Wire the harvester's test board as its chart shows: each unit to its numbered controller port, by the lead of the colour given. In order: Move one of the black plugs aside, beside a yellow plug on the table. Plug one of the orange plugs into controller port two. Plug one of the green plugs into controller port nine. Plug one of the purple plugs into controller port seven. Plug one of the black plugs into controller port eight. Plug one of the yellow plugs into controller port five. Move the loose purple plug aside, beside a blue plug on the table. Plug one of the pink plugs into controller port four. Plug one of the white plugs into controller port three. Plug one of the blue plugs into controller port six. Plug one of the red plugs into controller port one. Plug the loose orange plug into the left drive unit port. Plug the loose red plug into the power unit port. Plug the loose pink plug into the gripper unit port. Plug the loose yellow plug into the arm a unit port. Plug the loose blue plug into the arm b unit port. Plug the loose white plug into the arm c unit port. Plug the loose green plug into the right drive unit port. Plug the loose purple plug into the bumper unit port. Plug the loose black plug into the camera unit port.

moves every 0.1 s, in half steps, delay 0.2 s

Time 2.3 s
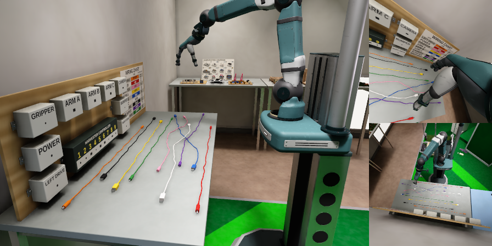C518 R501528576499600499422500562096t515488623i521606624m504606625e595465508

hold
R499504486497500500500
R495514464493498499500
R490522438491496498500
R486528419489496498500
R483532406486496498500
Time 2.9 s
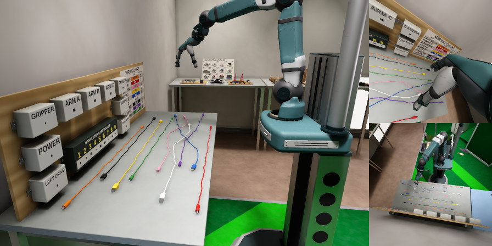C518 R500529571500600496421502562096t515488623i521606624m504606625e596465507

R483534401485494495500
R484536399485494495500
R486536398485494495500
R487534396487494497500
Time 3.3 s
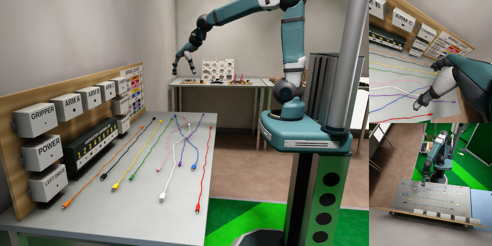C518 R497538549503599486419511558096t515488623i521606624m504606625e598464504

R488534395487492497500
R491534394490492496500
R494534394490492496500
R498534392490492499500
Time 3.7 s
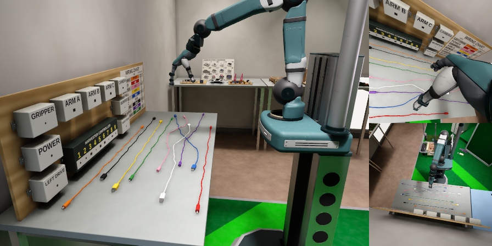C518 R495544530507597479417517553096t515488623i521606624m504606625e599464503

R501534392490490499500
R504534392492490501500
R506534392490490502500
R509534392492490503500
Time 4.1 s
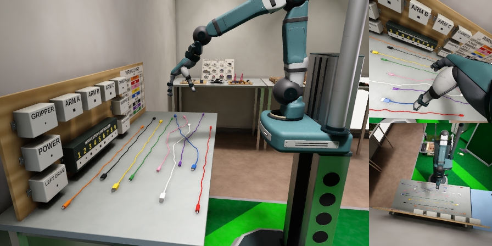C518 R495551509509596473414521546096t515488623i521606624m504606625e599464502

R514534393490490505500
R515534394489490506500
R518532394489490506500
R521534394488490508500
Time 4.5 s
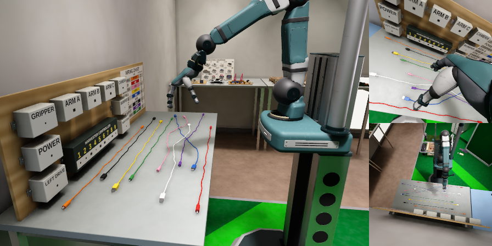C518 R498560484509594467409521537096t515488623i521606624m504606625e599464502

R525534395487490509500
R528534397487488509500
R531534397485488511500
R534536397482488511500
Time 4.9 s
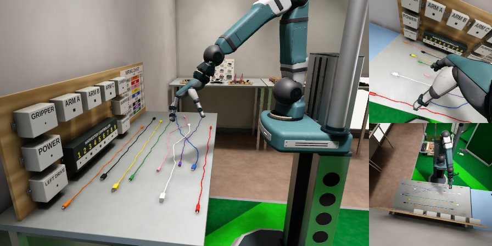C518 R502567463506591460406518527096t515488623i521606624m504606625e597465500

R535534398481488513500
R538536401480488511500
R540536402478488513500
R544538403475488513500
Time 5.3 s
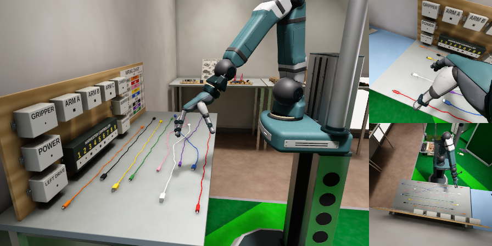C518 R508573445502587451403513518096t515488623i521606624m504606625e594465498

R548538404474488512500
R548536404472488510500
R549538407471488509500
R550538409469488508500
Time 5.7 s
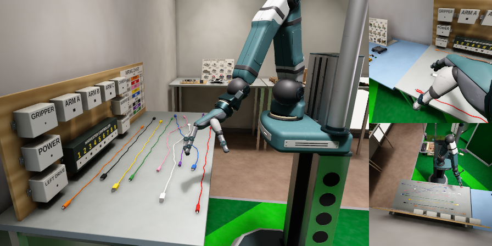C518 R518582423500576435400506507096t515488623i521606624m504606625e583468487

R549538413471488506500
R544532422474488506500
R537526436478490504500
R525518458483494501500
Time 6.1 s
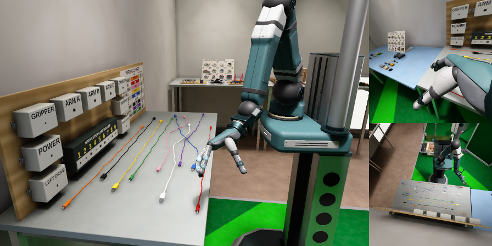C518 R526588406503563423400502498096t515488623i521606624m504606625e576473474

hold
R504502495
hold
hold
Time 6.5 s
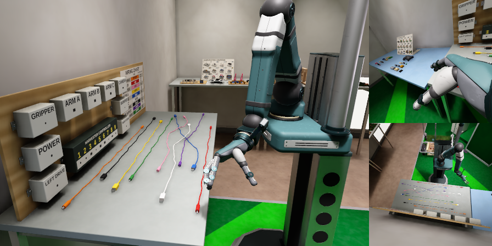C518 R530591399505556417400500495096t515488623i521606624m504606625e572480464

Rm500498500
Ri498500500m500481499
Ri496500500m500456485
Ri495500500m501444462
Rm502457456
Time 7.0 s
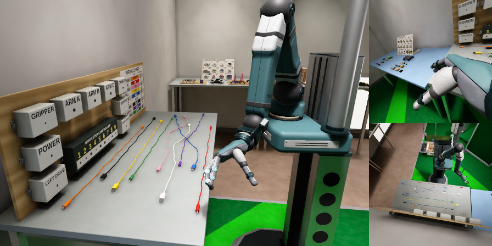C518 R531591399505556417400500494096t515488623i520606624m504595625e571480464

Ri498500500m502480467
Rm501495486
Rm501498493
Rm500500495
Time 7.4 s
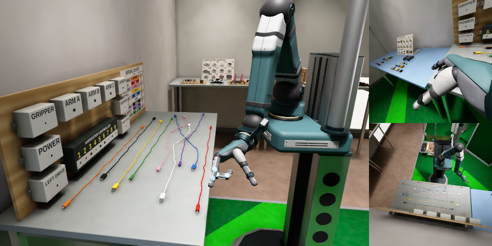C518 R531591399505556417400500495071t515488623i516604624m506544580e571480464

B500500497
B500500488
B500500475
R499500502 B500500463
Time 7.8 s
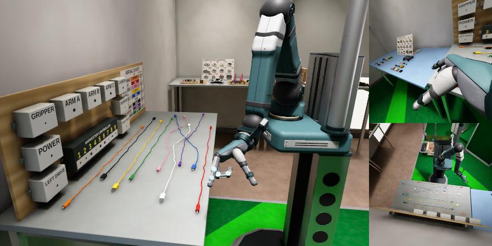C518 R530591399504556417400500495072t515488623i516605624m506544574e571480464

B500500452
R499500502 B500500442
B500500435
R499498502 B500500428
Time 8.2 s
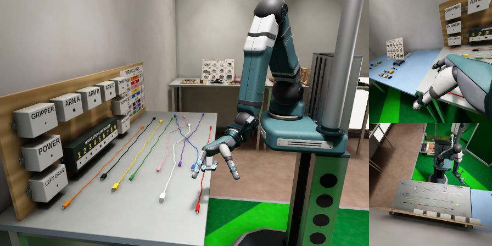C518 R518591411494556417400500507072t515488623i516605624m506544574e568480469

B500500425
R499500502500500500500 B500500422
B500500423
B500500424
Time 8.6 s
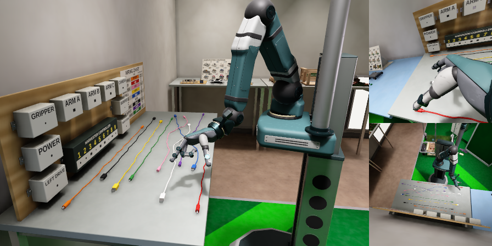C518 R501591434476556421404500529072t515488623i516605624m506544574e562480480

B500500429
B500500435
B500500443
B500500451
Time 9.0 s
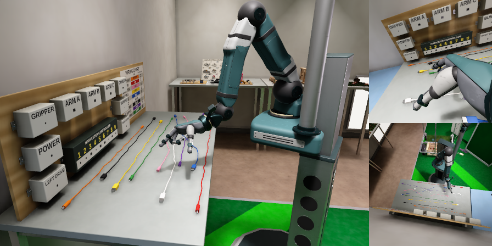C518 R489591461459556428413500549072t515488623i516605624m506544574e559480493

R501500498 B500500462
B500500475
B500500488
R501498498 B503500499
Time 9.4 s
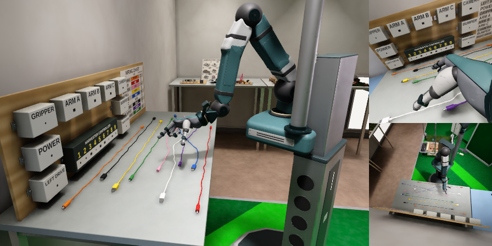C518 R485591479450556434420500560072t515488623i516605624m506544574e559480502

B511500509
R499500502 B522500518
R497502503500500500500 B532501526
R497502500 B542501534
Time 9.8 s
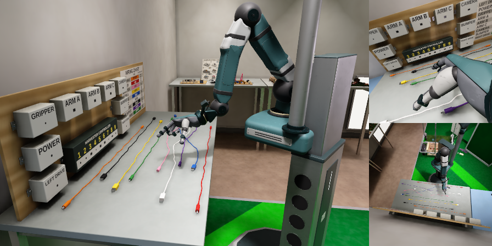C518 R484591480450556434420500560072t515488623i516605624m506544574e558480504

B550502539
R498500499 B557502545
B562503548
B566503551
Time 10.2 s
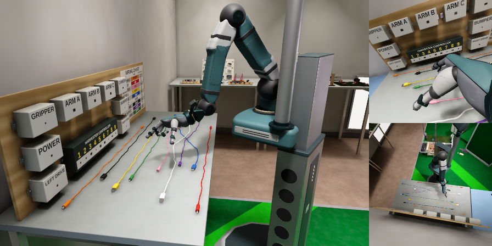C518 R470591479459556428413500549072t515488623i516605624m506544574e540480511

B568503552
B567503552
B565503550
B561503547
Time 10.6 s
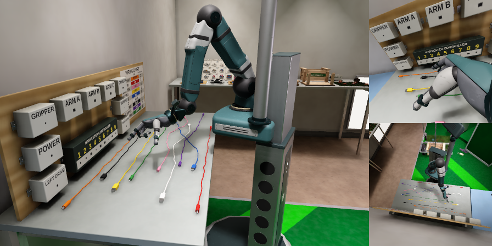C518 R454591475471556422406500535072t515488623i516605624m506544574e518480518

B555502543
B547502536
B538501529
B529501522
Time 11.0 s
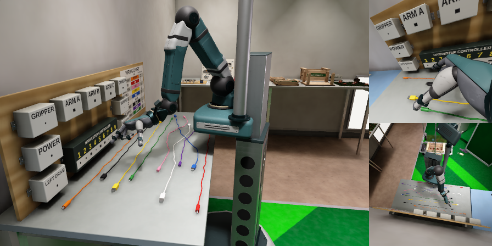C518 R441591471480556419403500524072t515488623i516605624m506544574e502480521

R502500501 B518501514
R502500501 B508501506
hold
R502498501
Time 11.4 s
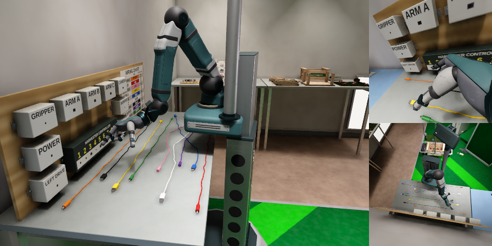C518 R436591468485556418402500518072t515488623i516605624m506544574e492480521

hold
hold
hold
R499504502t500505501i499495501 B500500500
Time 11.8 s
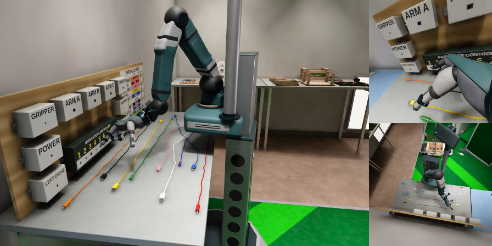C518 R436591468485556418402500518072t515488623i516605624m506544574e491480522

R496508502t500512501i499489501
R494512500t500513501i500488501
R494514500500502500500t500513500i500487500
R493514502t500512500i500487500
R492516503t500513500i500487500
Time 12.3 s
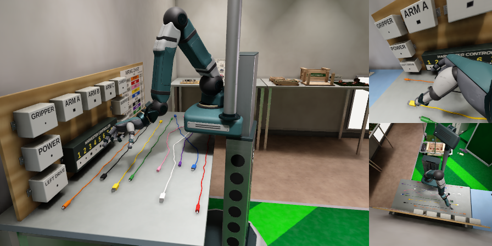C518 R435593468484556419402500519056t515498624i515595625m506544574e490481521

R492518503500502500500t500514500i500487500
R490520502t500512500i500488500
R489520504500502500500t500510500i500490500
R489522504t500507500i500495500
